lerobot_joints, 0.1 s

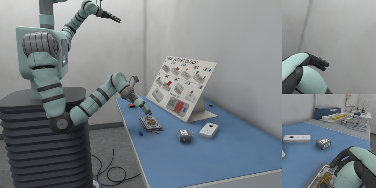R joints 10 14 -12 123 11 -119 143, 456 -293 55, 61 6 -79, 12 -99 2, 22, tips 13 15 91, 13 63 92, 6 37 62. L joints 4 104 49 130 -143 105 -73, 404 356 498, 84 -33 -42, -34 -94 7, 81, tips 13 10 103, 18 -89 104, 3 -89 105. Torso joints 286. Base. Camera 248 -1066 373, 21 94 -28, 98 -22 -1
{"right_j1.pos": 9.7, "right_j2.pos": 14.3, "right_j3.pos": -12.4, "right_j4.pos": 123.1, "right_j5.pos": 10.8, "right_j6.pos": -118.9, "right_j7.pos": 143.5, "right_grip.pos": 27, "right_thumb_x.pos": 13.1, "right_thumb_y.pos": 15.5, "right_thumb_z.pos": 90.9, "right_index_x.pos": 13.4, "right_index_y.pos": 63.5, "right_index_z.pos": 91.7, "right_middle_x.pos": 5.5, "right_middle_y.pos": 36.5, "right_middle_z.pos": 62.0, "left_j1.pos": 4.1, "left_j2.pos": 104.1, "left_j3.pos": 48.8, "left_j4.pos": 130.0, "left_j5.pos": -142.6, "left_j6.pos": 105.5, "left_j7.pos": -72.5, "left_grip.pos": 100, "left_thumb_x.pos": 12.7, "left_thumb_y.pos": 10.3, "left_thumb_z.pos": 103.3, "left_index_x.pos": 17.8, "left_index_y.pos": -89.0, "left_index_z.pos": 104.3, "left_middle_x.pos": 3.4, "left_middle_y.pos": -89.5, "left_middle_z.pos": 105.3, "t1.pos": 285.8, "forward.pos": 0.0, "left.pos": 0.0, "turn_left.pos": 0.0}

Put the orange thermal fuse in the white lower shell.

{"right_j1.pos": 10.4, "right_j2.pos": 17.0, "right_j3.pos": -15.4, "right_j4.pos": 124.7, "right_j5.pos": 14.9, "right_j6.pos": -117.3, "right_j7.pos": 140.6, "right_grip.pos": 12, "right_thumb_x.pos": 14.8, "right_thumb_y.pos": 23.3, "right_thumb_z.pos": 90.8, "right_index_x.pos": 15.0, "right_index_y.pos": 54.5, "right_index_z.pos": 91.6, "right_middle_x.pos": 5.5, "right_middle_y.pos": 36.7, "right_middle_z.pos": 61.5, "left_j1.pos": 4.0, "left_j2.pos": 104.1, "left_j3.pos": 48.7, "left_j4.pos": 130.0, "left_j5.pos": -142.6, "left_j6.pos": 105.4, "left_j7.pos": -72.4, "left_grip.pos": 100, "left_thumb_x.pos": 12.7, "left_thumb_y.pos": 10.3, "left_thumb_z.pos": 103.3, "left_index_x.pos": 17.8, "left_index_y.pos": -89.0, "left_index_z.pos": 104.3, "left_middle_x.pos": 3.4, "left_middle_y.pos": -89.5, "left_middle_z.pos": 105.3, "t1.pos": 286.2, "forward.pos": 0.0, "left.pos": 0.1, "turn_left.pos": 0.0}
